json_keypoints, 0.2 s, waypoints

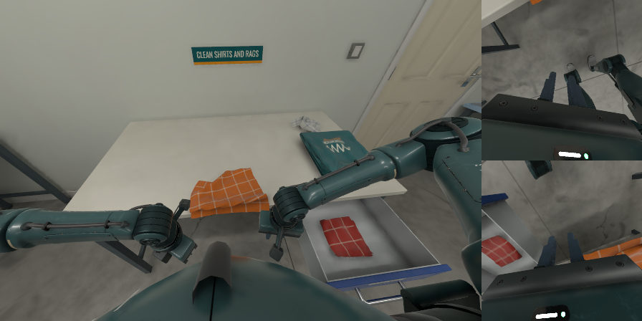R 307 -138 861, 8 2 -100, 23 97 4, 23. L 297 139 861, 9 -2 -100, -57 -82 -3, 23. Base. Head -7 43. Camera 112 -10 1380, 73 -9 -68, -12 -99 0
{"right": {"points": [298.0, -140.2, 980.4, 302.4, -159.0, 860.0, 312.5, -117.0, 861.5]}, "left": {"points": [286.9, 141.6, 980.7, 284.8, 121.7, 860.5, 309.5, 157.1, 862.0]}, "base": [0.0, 0.0, 0.000], "head": [-0.120, 0.749]}

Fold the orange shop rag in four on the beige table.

{"right": {"points": [294.0, -150.4, 977.0, 304.8, -163.3, 856.1, 319.5, -121.4, 861.2]}, "left": {"points": [281.7, 144.5, 977.1, 289.6, 125.0, 856.9, 317.1, 158.2, 861.2]}, "base": [0.2, 0.0, 0.000], "head": [-0.122, 0.750]}
